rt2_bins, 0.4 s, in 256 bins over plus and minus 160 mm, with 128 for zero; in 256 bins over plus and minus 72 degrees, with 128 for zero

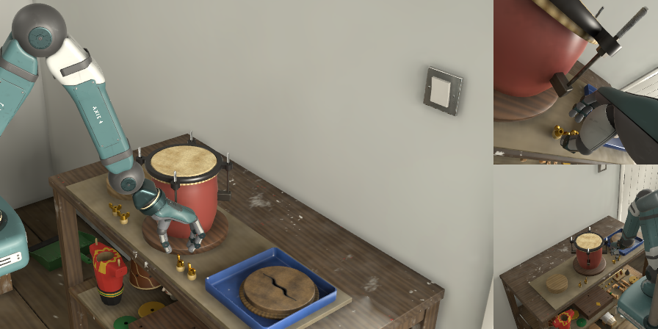R 464 -152 78, -1 0 -100, 92 -38 -1, 36, tips 15 22 124, 24 72 126, 7 72 126. Base. Camera -288 -1314 1029, 56 68 -47, 78 -62 2

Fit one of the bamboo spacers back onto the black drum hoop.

0 128 128 125 128 128 128 160 128 128 128 128 128 128 128 128 128 128 128 128
